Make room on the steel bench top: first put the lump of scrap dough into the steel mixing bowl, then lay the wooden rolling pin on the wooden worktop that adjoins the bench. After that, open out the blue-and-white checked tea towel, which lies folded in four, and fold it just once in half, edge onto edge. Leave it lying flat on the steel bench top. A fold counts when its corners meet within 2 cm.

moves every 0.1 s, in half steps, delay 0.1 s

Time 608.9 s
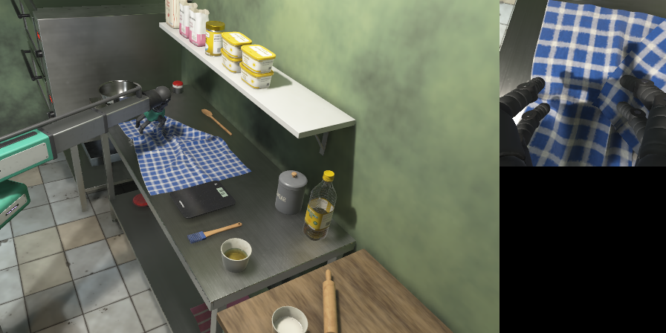C534 R404746682463584539571498570088t518448647i518552647m482552647r482449647e410694638

R509482505508500512500
hold
hold
hold
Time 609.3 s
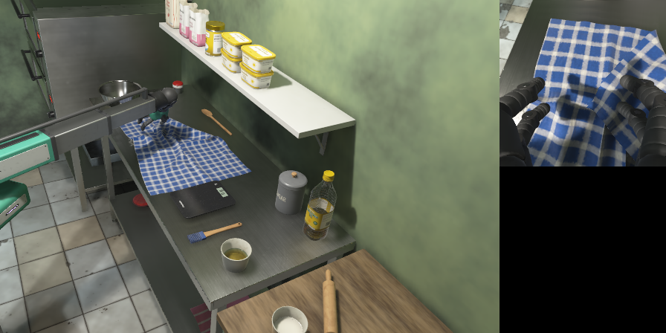C534 R405743683457579544571500571088t518448647i518552647m482552647r482449647e417694636

R520500504
R539500509
R546500510
R539500509
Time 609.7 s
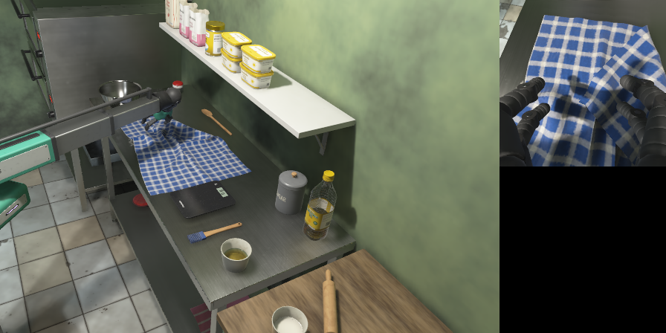C534 R411743684457579544571500570088t518448647i518552647m482552647r482448647e421694637

R524500504
hold
hold
hold
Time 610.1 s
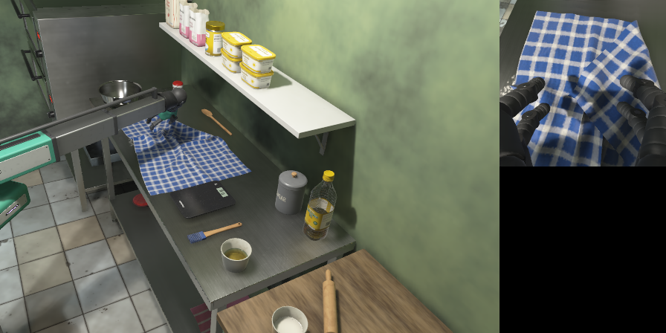C534 R415743685457579543571500571088t518448647i518552647m482552647r482448647e426694639

R489514505491500491500t500507500i500496500m500496500r500503500
R478528510484502483500t500515500i500489500m500488500r500511500
R474532514479504479500t500513500i500489500m500488500
R475530513479504477500t500506500i500489500m500488500r500511500
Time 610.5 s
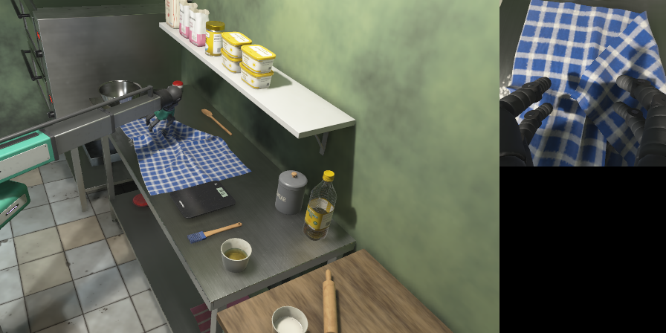C534 R412747686464586537572500570071t518458647i518545647m482545647r482455647e421694642

R475526512481502478500t500502500i500488500m500488500r500512500
R478520510483502481500t500507500i500488500m500489500r500512500
R487510506491502489500t500506500i500495500m500495500r500505500
Rt500505500i500496500m500496500r500504500
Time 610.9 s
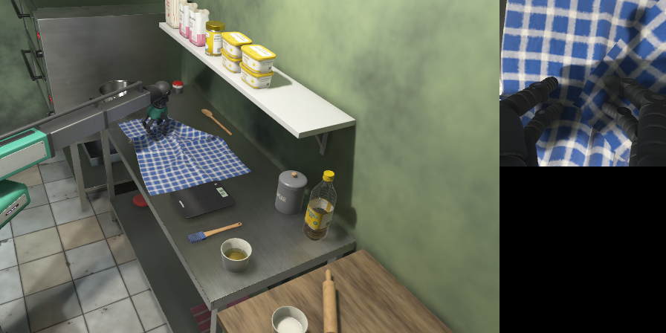C534 R408752688478594525573498568051t518466647i518532647m482531647r482468647e409694651

Rt500502499i500496499r500504499
Rt500507498i500488497m500489498r500512497
Rt500503499i500496499m500496499r500504499
R497500499t500501501i500502501m500502501r500498501
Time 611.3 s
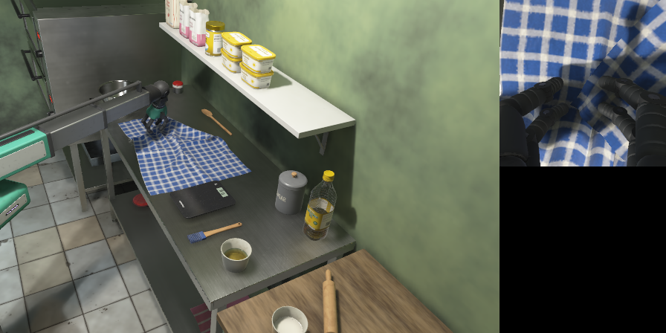C534 R408753688479594525573498568037t518472646i518524645m482525646r482476645e407694651

R497500497t500499501m500505501
R497500497
Rr500498500
Ri500501500
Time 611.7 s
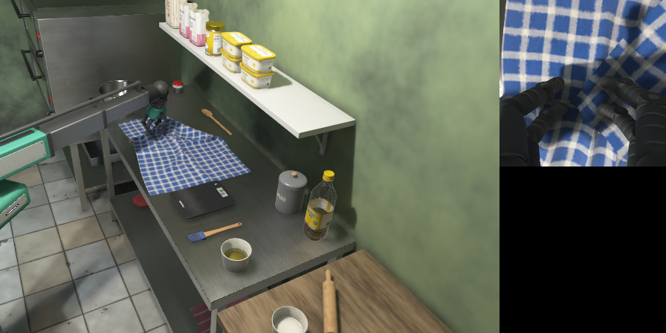C534 R407753688479594525573498568041t518471647i518528647m482529647r482472647e407694651

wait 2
R500508500e501508502
R500518500e501518502
R500524500e501522502
R500516500e501514502
